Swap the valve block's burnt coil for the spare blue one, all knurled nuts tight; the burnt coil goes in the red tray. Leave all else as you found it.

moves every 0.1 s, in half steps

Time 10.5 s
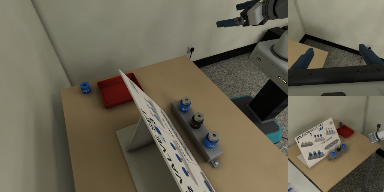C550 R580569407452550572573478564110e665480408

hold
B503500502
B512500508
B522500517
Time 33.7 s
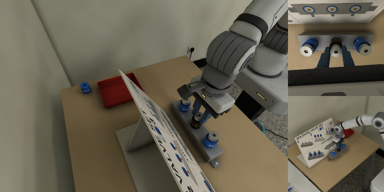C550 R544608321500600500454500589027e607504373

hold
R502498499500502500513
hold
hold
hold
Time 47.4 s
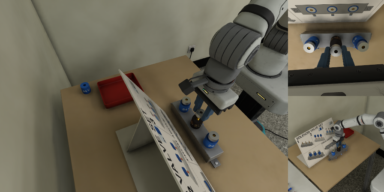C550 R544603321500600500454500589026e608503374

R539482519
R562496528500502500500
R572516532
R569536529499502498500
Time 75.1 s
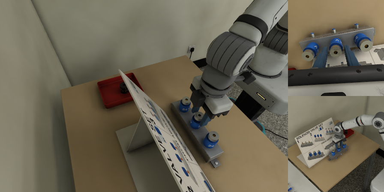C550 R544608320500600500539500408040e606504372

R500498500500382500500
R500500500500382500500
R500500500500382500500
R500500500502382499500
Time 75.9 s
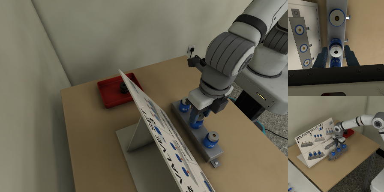C550 R544608320500600500581500559040e606504372

R500500500500380500500
R501500502500382500500
R501500502500390500460
R500500500500432500500
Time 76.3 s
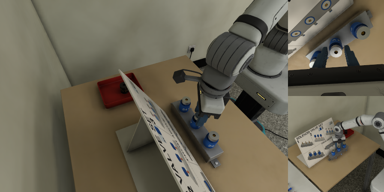C550 R544608321500600501506499600040e606504372

R500500500500476500500
hold
R500498500
hold
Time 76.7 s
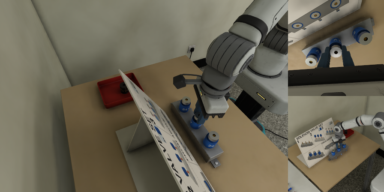C550 R544608321500600501496499600025e606504372

R500498500500508500500
R500498500498550501500
R500498500498596501500
R500498500500616500500
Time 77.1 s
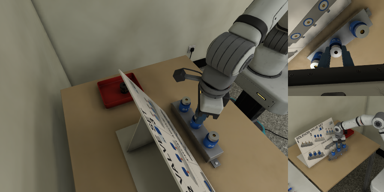C550 R544608321500600500532500595025e606504372

R500498500500618500500
R500498500500618500500
R500498500501618502500
R500498500501618502500
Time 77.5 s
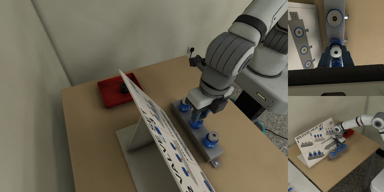C550 R544608320500600500594500534025e606504372

R500498500500618500500
R500498500501618502500
R500498500501620502500
R500498500501620502500
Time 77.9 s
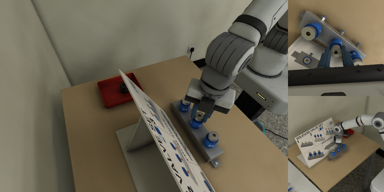C550 R544608320500600500585500447025e606504372

R500498500501618502500
R500498500501618502500
R500498500501618502500
R500498500503618501500
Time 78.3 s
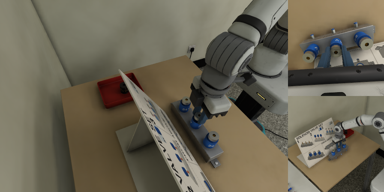C550 R544608321500600500512500401025e606504373

R500498500503618501500
R500498500501618502500
R500498500500620500500
R500498500502620499500
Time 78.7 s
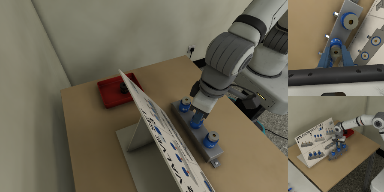C550 R544608321500600500429500429025e606504373

R500498500503610501500
R500498500500568500500
R500498500500524500500
hold
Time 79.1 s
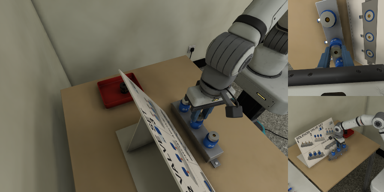C550 R544608321500600500403500474025e606504372

hold
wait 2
R500498500500500500515
hold
hold
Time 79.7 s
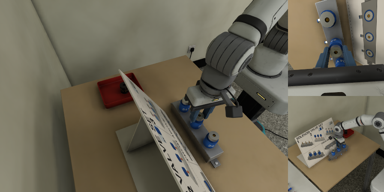C550 R544608320500600500403500475036e606504373

hold
R500500500500474500500
R500500500500426500500
R500500500500392500500
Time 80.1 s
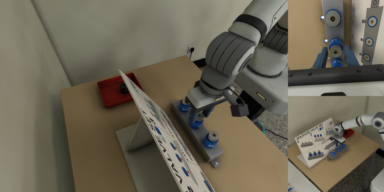C550 R544608320500600500413500451040e606504372

R500500500500382500500
R502500499500382500500
R502500499500382500500
R500498500500382500500
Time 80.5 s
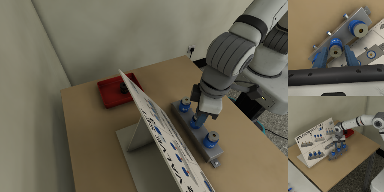C550 R544608320500600500484500401040e606504372

R500498500502382499500
R501500502502382499500
R500500500499380498500
R500498500499380498500
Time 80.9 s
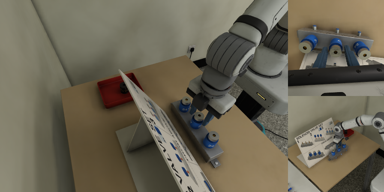C550 R544608320500600500568500426040e606504372

R500500500500382500500
R500500500500382500500
R501498502500382500500
R501498502500382500500
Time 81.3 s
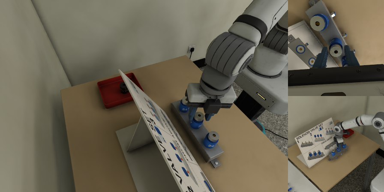C550 R544608320500600500600500507040e606504372

R500500500500382500500
R500500500500382500500
R500500500500382500500
R500498500499382498500
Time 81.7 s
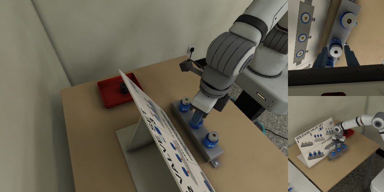C550 R544608320500600500557500582040e606504372

R500498500499382498500
R500500500500408500460
R500500500500456500500
hold
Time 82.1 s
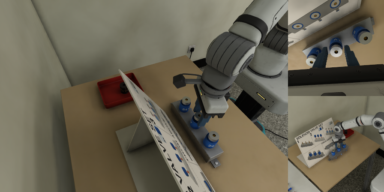C550 R544608320500600500496500600038e606504372

hold
hold
hold
R502500499498526501500
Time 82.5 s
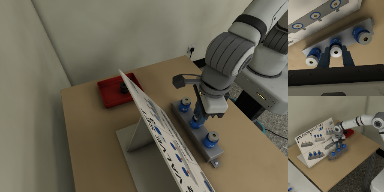C550 R544608321500600500496500600026e606504372

R502500499500574500500
R502500499500608500500
R502500499501618502500
R502500499500620500500
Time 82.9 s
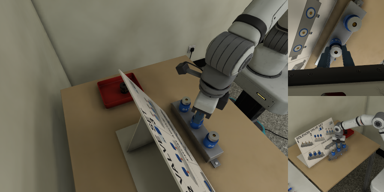C550 R544608321500600500561500579026e606504372

R502500499500620500500
R501500497500620500500
R501500497500620500500
R499500498501620502500
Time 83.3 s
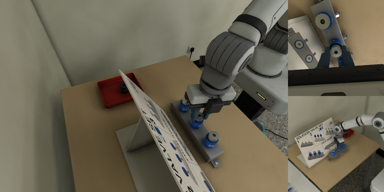C550 R544608321500600500600500501026e606504372

R499500498501618502500
R499500498500618500500
R499500498501620502500
R499500498501620502500
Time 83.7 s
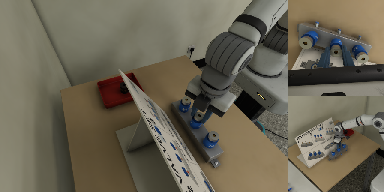C550 R544608321500600500563500422026e606504372

R499500498501618502500
R499500498501618502500
R499500498501618502500
R500500500500620500500
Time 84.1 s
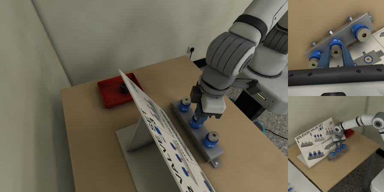C550 R544608320500600500490500401026e606504372

R500500500500620500500
R500500500500618500500
R500500500500618500500
R500500500500618500500
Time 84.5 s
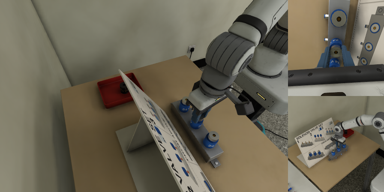C550 R544608320500600500410500456026e606504372

R500500500500618500500
R500500500502620499500
R500500500502620499500
R500500500500592500500
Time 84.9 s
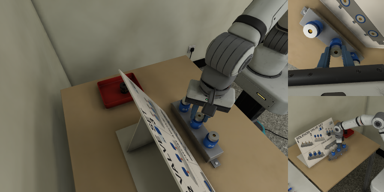C550 R544608320500600500410500543026e606504372

R500500500501544502500
hold
hold
R500500500500500500514
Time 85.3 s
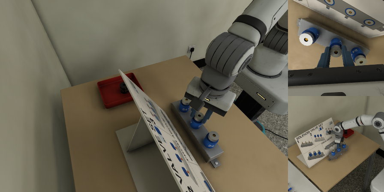C550 R544608320500600500420500560026e606504372

hold
hold
hold
R500498500500492500500
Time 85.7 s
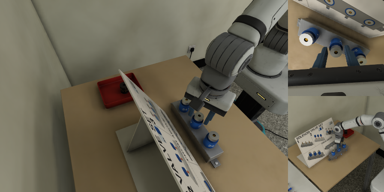C550 R544608320500600500420500560040e606504372

R500498500500450500500
R500500500500404500500
R501500502500386500500
R501500502500382500500
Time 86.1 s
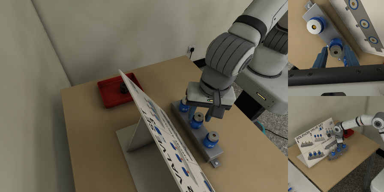C550 R544608320500600500400500505040e606504372

R500500500500382500500
R500500500499382498500
R500500500499382498500
R500498500500382500500
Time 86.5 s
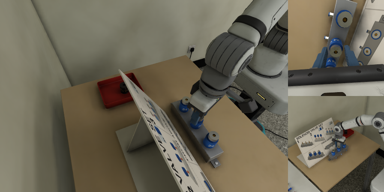C550 R544608320500600500434500425040e606504372

R502498499500382500500
R500500500500380500500
R500500500499380498500
R500500500499382498500
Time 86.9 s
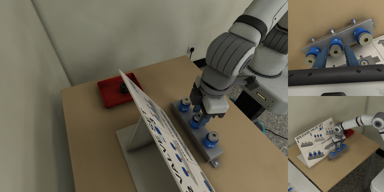C550 R544608320500600500518500402040e606504372

R500500500500382500500
R501500502500382500500
R500498500500382500500
R500498500500382500500
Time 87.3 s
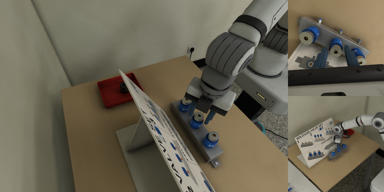C550 R544608320500600500588500453040e606504372

R500500500500382500500
R500500500500382500500
R500500500500382500500
R500500500500382500500
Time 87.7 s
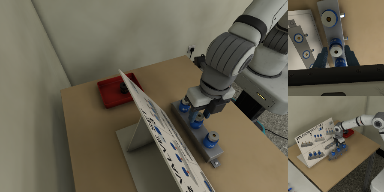C550 R544608320500600500592500539040e606504372

R500500500500382500500
R500500500500380500500
R500500500499380498500
R500498500499390498460
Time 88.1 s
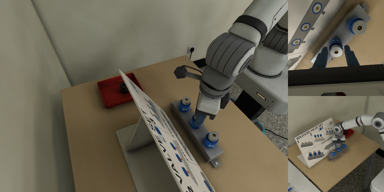C550 R544608320500600500526500597040e606504372

R500498500500432500500
hold
hold
R500500500500500500500
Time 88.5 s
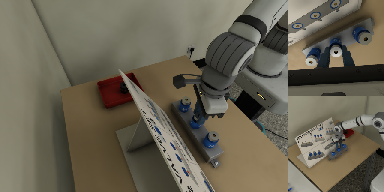C550 R544608321500600500496500600027e606504372

hold
R500500500500508500500
R500500500500550500500
R500500500500596500500
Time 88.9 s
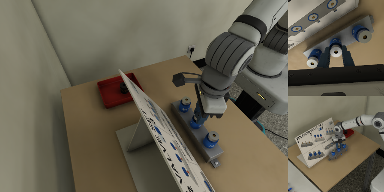C550 R544608321500600500512500599027e606504372

R500500500500616500500
R500500500501618502500
R500500500501618502500
R500500500501618502500
